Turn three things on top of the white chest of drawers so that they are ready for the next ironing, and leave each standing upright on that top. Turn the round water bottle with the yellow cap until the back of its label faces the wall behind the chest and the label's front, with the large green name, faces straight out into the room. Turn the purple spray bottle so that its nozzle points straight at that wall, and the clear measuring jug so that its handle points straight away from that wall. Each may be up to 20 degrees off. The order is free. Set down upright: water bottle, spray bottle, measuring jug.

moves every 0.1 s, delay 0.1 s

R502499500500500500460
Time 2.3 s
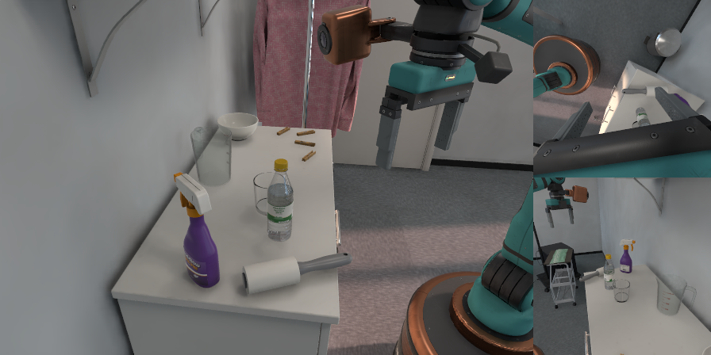C531 R554560363500600500413500451110

R497500500501500501460
R489501501502499502460
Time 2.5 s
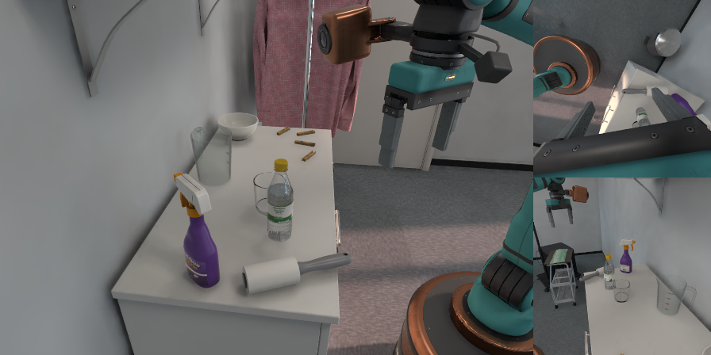C531 R554560363500600500413500451078

R474504504505498504477
R457508507508497507500
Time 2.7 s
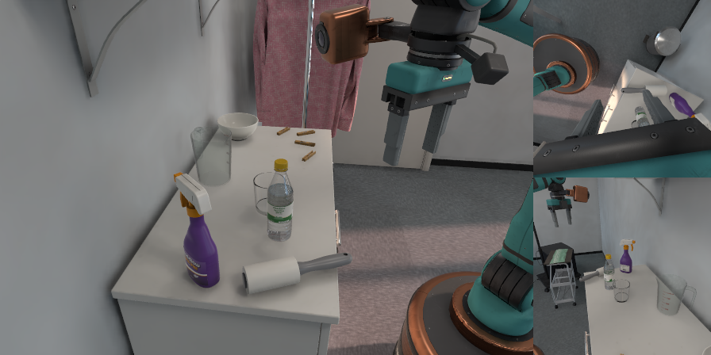C531 R549561364498600503413499450070

R442511510512496509500
R432512512514495511500
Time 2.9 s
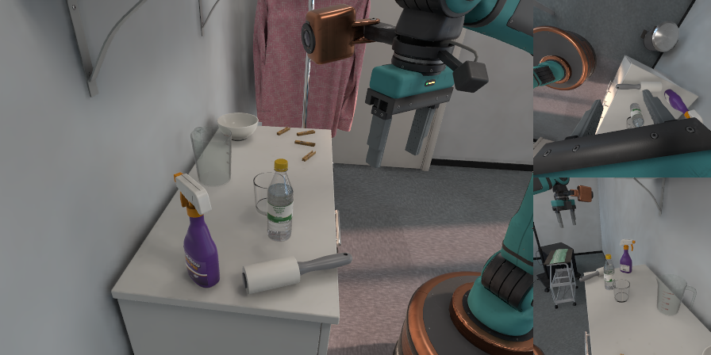C531 R539563366493599509414498448055

R426513512515495512500
R424513513515495512500
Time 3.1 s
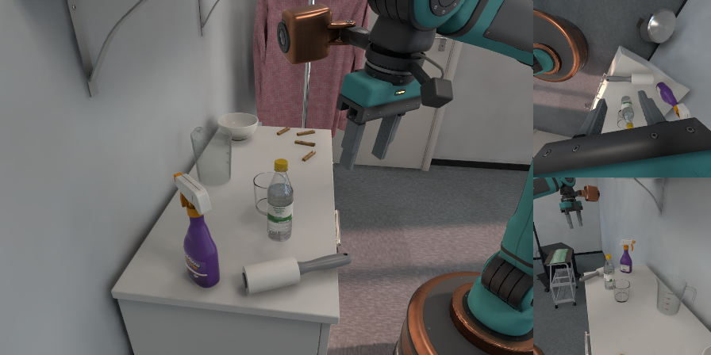C531 R531564367488598515416498446055

R423513513516495512500
R423513513516495512500
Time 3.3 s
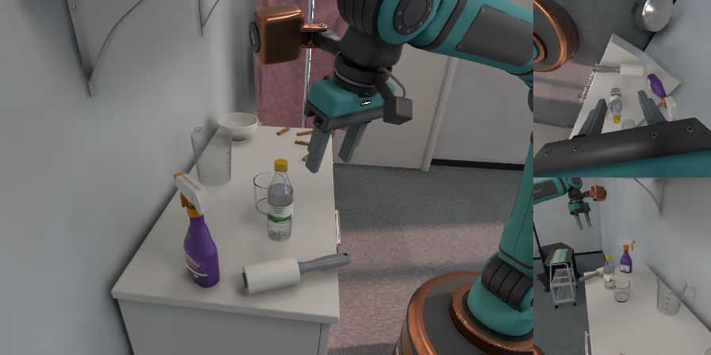C531 R515567370480595524418497443055

R423513513517495512500
R424512513517495512500
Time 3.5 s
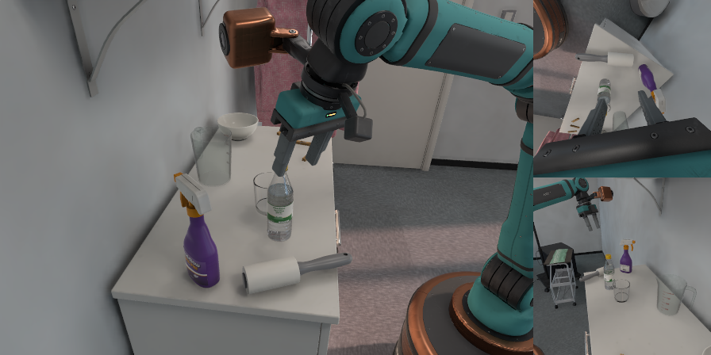C531 R506569371475592530419497441055

R426511513517495511500
R429510512516495510500
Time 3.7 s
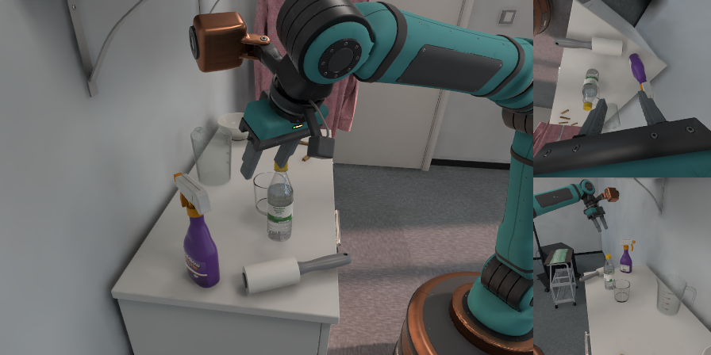C531 R494571373469587538421498439055

R440508510513496509500
R457506507510497507500
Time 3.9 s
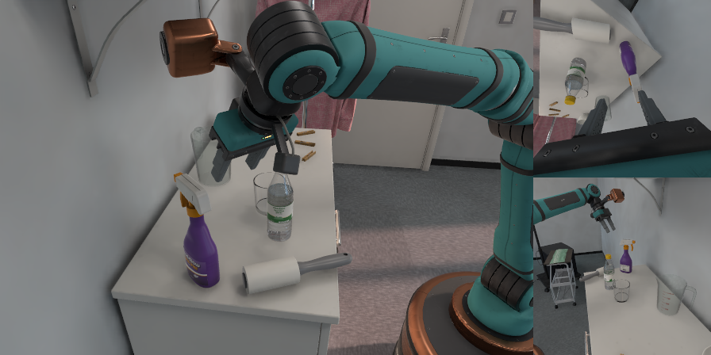C531 R483573375464583544422500437055

R474503504
R486500502504499503500
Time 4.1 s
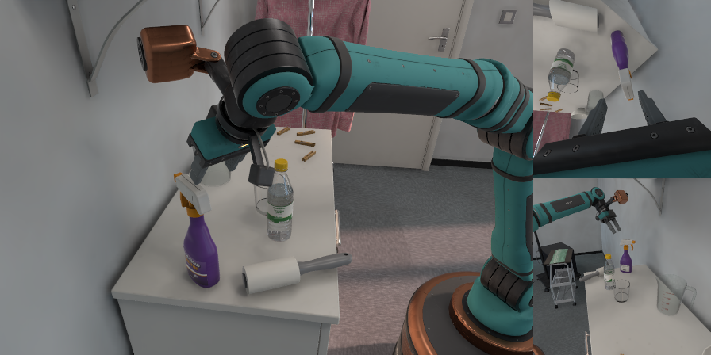C531 R477574376461579547423500436055

hold
R497499500
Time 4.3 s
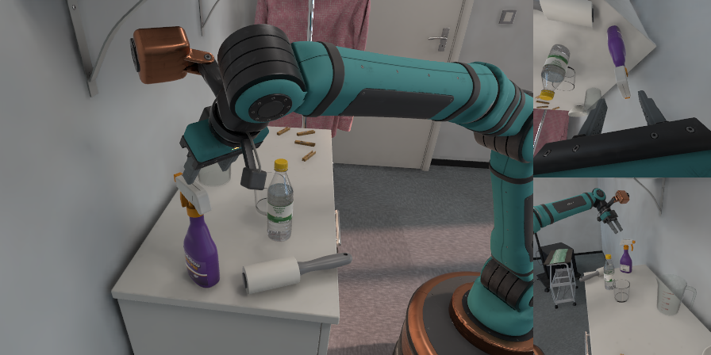C531 R475574376460579548423500436055

hold
hold
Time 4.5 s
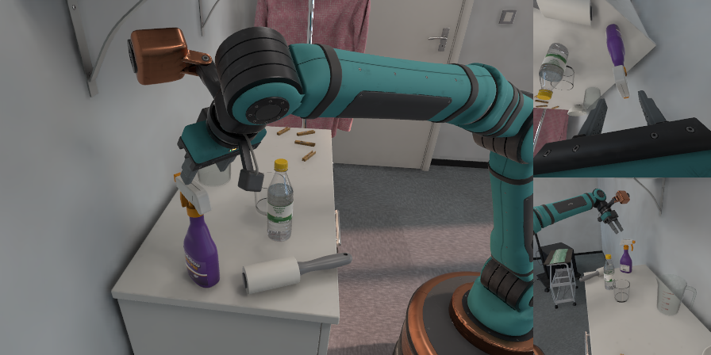C531 R475574376460578548423500436055

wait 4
R503497499
hold
hold
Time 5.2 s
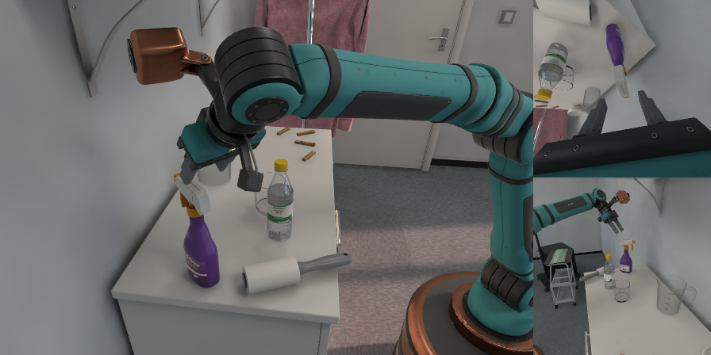C531 R475574376460578548423500436055

R503498500
hold
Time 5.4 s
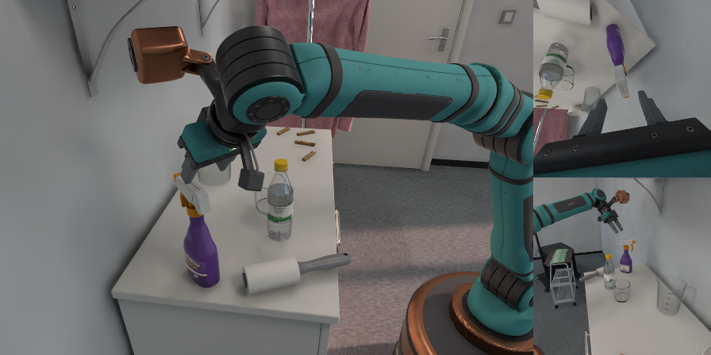C531 R475574376460578548423500436055

hold
hold
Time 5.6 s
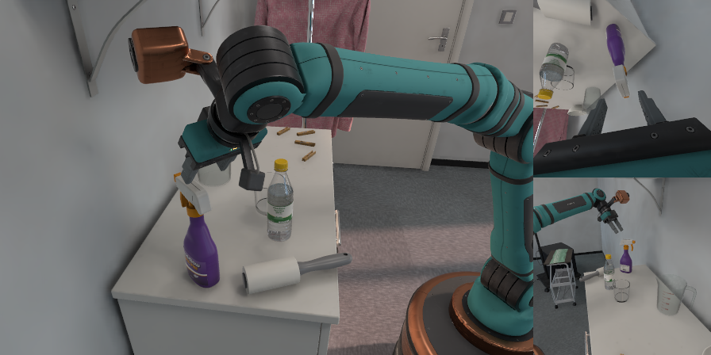C531 R476574376460578548423500436055

R498505504
R494514508
R488526516
